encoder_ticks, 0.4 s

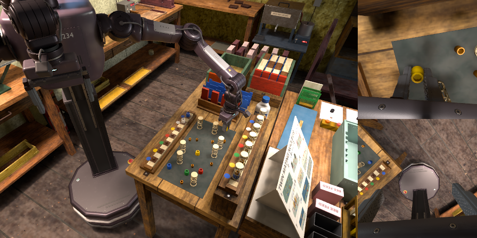R joints 165 0 -141 98 -24 68 -165, 444 -11 494, 0 0 -100, 0 -100 0, 110. L joints 31 77 -61 57 -59 6 89, 338 646 33, 0 0 -100, 36 -93 0, 19. Torso joints 791. Base. Camera 986 46 864, -66 33 -68, 43 90 2
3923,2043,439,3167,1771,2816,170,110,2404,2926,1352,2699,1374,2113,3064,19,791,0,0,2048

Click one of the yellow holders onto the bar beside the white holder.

3923,2043,439,3168,1771,2816,170,110,2387,3065,1376,2908,1351,2120,3156,10,791,0,0,2048
